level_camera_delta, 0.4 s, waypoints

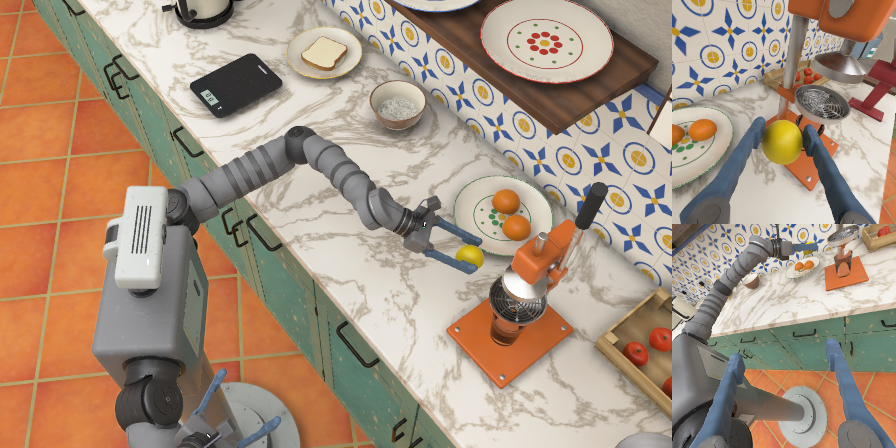R -210 1270 462, 41 51 76, 76 27 -59, 124. L 274 1338 827, 88 42 -24, -26 0 -97, 58. Camera 1548, -2 82 57, 100 3 0

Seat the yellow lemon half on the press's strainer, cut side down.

R500500500500500500500 L491484426500506500496
